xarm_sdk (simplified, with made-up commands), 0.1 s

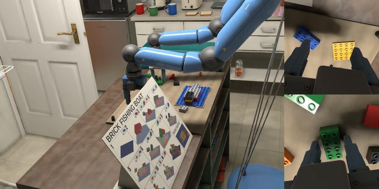R 608 -162 897, 0 0 -100, -93 -36 0, 46. L 620 215 971, 0 0 -100, 99 -13 0, 78. Base. Camera 228 1400 1657, 26 -85 -46, -96 -24 -11
right.set_servo_cartesian([607.9, -162.4, 896.5, 179.9, 0.1, -68.7])
right.set_gripper_position(412)
left.set_servo_cartesian([619.6, 214.7, 971.1, 180.0, -0.1, 82.4])
left.set_gripper_position(704)
base.move(0.0, 0.0, 0.0)

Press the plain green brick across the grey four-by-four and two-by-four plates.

right.set_servo_cartesian([608.2, -162.4, 892.1, 180.0, 0.1, -68.7])
right.set_gripper_position(50)
left.set_servo_cartesian([619.3, 214.9, 971.3, 180.0, -0.1, 82.4])
base.move(0.2, -0.1, 0.0)
